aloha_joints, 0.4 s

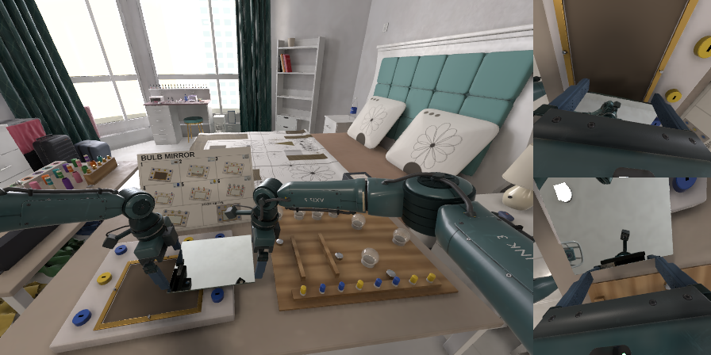R joints 88 18 -103 79 -85 68 -31, 511 -23 884, 1 16 -99, 100 2 1, 110. L joints 103 39 -125 90 107 -58 133, 507 208 883, 2 -14 -99, 100 3 1, 110. Torso joints 397. Base. Head -6 29. Camera 120 -10 1351, 87 -9 -49, -11 -99 0
[1.799, 0.688, -2.181, 1.563, 1.875, -1.008, 2.319, 1.00, 1.539, 0.307, -1.793, 1.375, -1.478, 1.191, -0.548, 1.00, 0.397, 0.000, 0.000, 0.000, -0.107, 0.508]

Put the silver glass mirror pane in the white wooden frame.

[1.779, 0.923, -2.133, 1.576, 1.841, -1.079, 2.155, 1.00, 1.516, 0.042, -1.767, 1.192, -1.474, 1.198, -0.489, 1.00, 0.397, 0.000, 0.000, 0.000, -0.107, 0.508]
